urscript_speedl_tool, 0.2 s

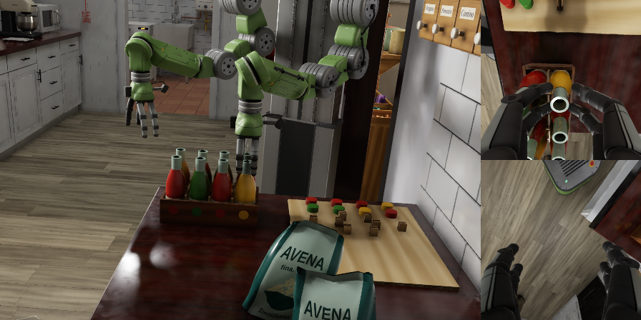R -294 440 1515, 0 100 0, 53 0 -85, 126, tips 18 -74 147, 18 74 147, -18 74 147, -18 -74 147. L 42 440 1197, 1 100 0, -4 0 -100, 28, tips 19 24 147, 18 -20 146, -18 -20 146, -18 20 146. Base. Camera 604, 2 33 94, 100 -6 0

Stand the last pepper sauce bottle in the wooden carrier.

speedl(in_tool([0.000, 0.000, 0.000, 0.00, 0.00, 0.00]), a=5) # right
rq_move(0) # right
set_thumb([0.000, 0.000, 0.000]) # right
set_index([0.000, 0.000, 0.000]) # right
set_middle([0.000, 0.000, 0.000]) # right
set_ring([0.000, 0.000, 0.000]) # right
speedl(in_tool([0.000, 0.005, -0.101, 0.00, 0.00, 0.00]), a=5) # left
rq_move(162) # left
set_thumb([0.000, 0.000, 0.000]) # left
set_index([0.000, -0.006, -0.001]) # left
set_middle([0.000, -0.007, 0.001]) # left
set_ring([0.000, 0.000, 0.000]) # left
set_base([0.000, 0.000, 0.00])
